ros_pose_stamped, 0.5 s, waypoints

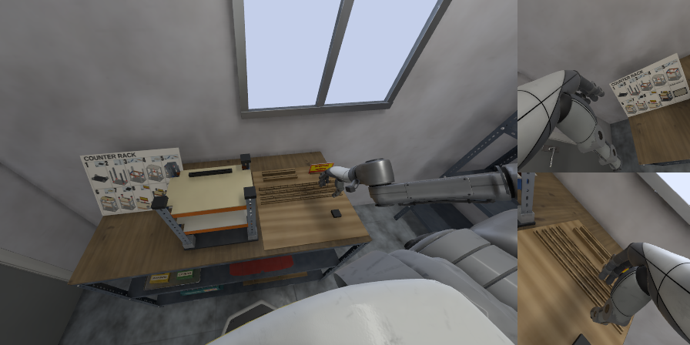R 431 -484 1006, 0 1 -100, 100 8 1, 50, tips 13 18 134, 25 84 135, 7 84 136, -11 85 132. L 536 441 1434, 0 0 -100, -100 0 0, 104, tips 9 10 133, 25 -112 135, 7 -113 135, -11 -113 131. Base. Head -23 47. Camera 127 -31 1600, 63 -26 -73, -39 -92 0
right_pose: {position: {x: 0.4306, y: -0.4839, z: 1.0064}, orientation: {x: -0.680, y: -0.733, z: -0.007, w: 0.003}}
right_gripper: {position: 0.0501}
right_thumb: {thumb_x: 0.0132, thumb_y: 0.0176, thumb_z: 0.1341}
right_index: {index_x: 0.0247, index_y: 0.0838, index_z: 0.1355}
right_middle: {middle_x: 0.0068, middle_y: 0.0841, middle_z: 0.1355}
right_ring: {ring_x: -0.0113, ring_y: 0.0851, ring_z: 0.1315}
left_pose: {position: {x: 0.5365, y: 0.4410, z: 1.4337}, orientation: {x: 0.707, y: -0.707, z: 0.000, w: 0.002}}
left_gripper: {position: 0.1037}
left_thumb: {thumb_x: 0.0088, thumb_y: 0.0099, thumb_z: 0.1331}
left_index: {index_x: 0.0249, index_y: -0.1125, index_z: 0.1348}
left_middle: {middle_x: 0.0065, middle_y: -0.1126, middle_z: 0.1353}
left_ring: {ring_x: -0.0113, ring_y: -0.1132, ring_z: 0.1313}
base: {forward: 0.0000, left: 0.0000, turn_left: 0.000}
head: {pan: -0.398, tilt: 0.819}

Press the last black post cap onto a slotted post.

right_pose: {position: {x: 0.3784, y: -0.5429, z: 0.9173}, orientation: {x: -0.783, y: -0.623, z: -0.001, w: -0.001}}
right_gripper: {position: 0.0498}
right_thumb: {thumb_x: 0.0134, thumb_y: 0.0174, thumb_z: 0.1341}
right_index: {index_x: 0.0247, index_y: 0.0837, index_z: 0.1355}
right_middle: {middle_x: 0.0068, middle_y: 0.0842, middle_z: 0.1355}
right_ring: {ring_x: -0.0113, ring_y: 0.0852, ring_z: 0.1315}
left_pose: {position: {x: 0.5360, y: 0.4407, z: 1.4340}, orientation: {x: 0.707, y: -0.707, z: 0.000, w: 0.002}}
base: {forward: 0.0001, left: 0.0001, turn_left: 0.000}
head: {pan: -0.400, tilt: 0.820}
